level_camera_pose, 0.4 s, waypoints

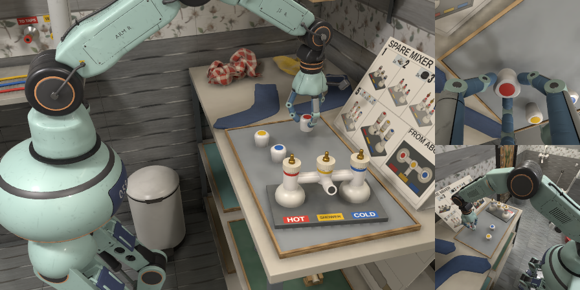R 227 567 990, 0 100 0, -76 0 -65, 37, tips 0 -27 146, 22 13 147, -22 13 147. Base. Camera 645, -3 54 84, 100 6 0
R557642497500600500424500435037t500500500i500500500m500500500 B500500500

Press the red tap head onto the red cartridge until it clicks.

R550629478500600500424500434022t500508498i491494496m510494496
